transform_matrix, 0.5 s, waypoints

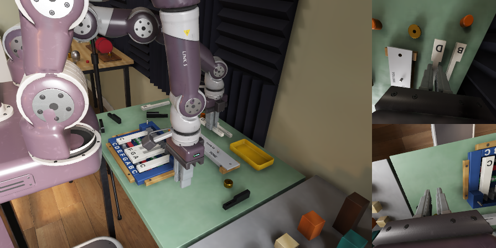R 304 -242 79, 0 0 -100, -1 100 0, 16. L 583 -4 36, 4 0 -100, 100 3 4, 11. Base. Camera 16 -668 541, 48 71 -50, 84 -54 5
right matrix: -1.000 -0.007 -0.005 0.304 -0.007 1.000 0.002 -0.242 0.005 0.003 -1.000 0.079; gripper: 0.016
left matrix: -0.027 0.999 0.039 0.583 1.000 0.027 0.001 -0.004 0.000 0.039 -0.999 0.036; gripper: 0.011
base: 0.000 0.000 0.000

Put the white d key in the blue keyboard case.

right matrix: -0.972 0.235 0.001 0.353 0.235 0.972 0.003 -0.206 0.000 0.003 -1.000 0.080; gripper: 0.026
left matrix: -0.443 0.897 0.012 0.509 0.897 0.443 0.004 0.012 -0.001 0.012 -1.000 0.083; gripper: 0.008
